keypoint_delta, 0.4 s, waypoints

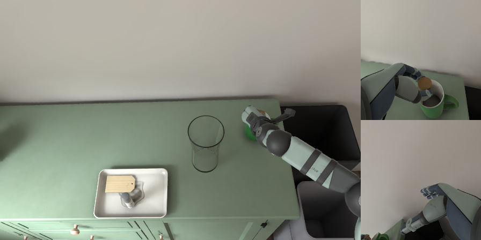R 664 866 391, -86 -1 51, 51 7 86, 81, tips 13 -10 103, 18 89 104, 3 90 105, -11 90 102. L 214 916 557, 42 81 41, 71 0 -71, 21, tips 13 -20 105, 20 -54 106, 5 -54 105, -8 -36 47. Camera 1050, -5 86 51, 100 5 0

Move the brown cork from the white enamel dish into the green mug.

R500500500500500501500500501 L511522513478512498499512477t500496499i500502499m500502499r500500500
